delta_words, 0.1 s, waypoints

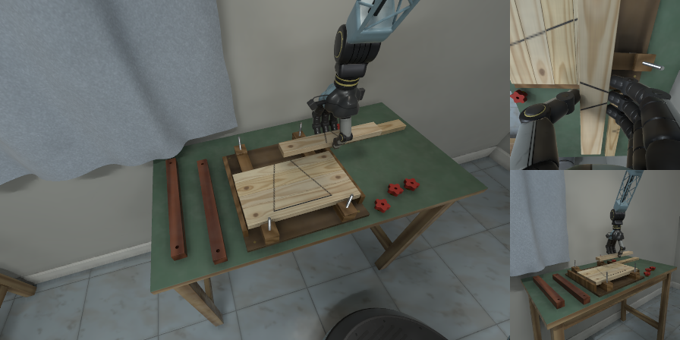R 220 488 579, -1 100 3, -26 -3 97, 45, tips 0 -37 175, 30 31 178, 0 31 178, -30 31 178. Base. Camera 1385, -4 74 67, 100 5 0

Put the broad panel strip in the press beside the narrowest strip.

R left 62 away 2 cw 1 close 15t500517496i500491498m500491498r500491498 B500500500
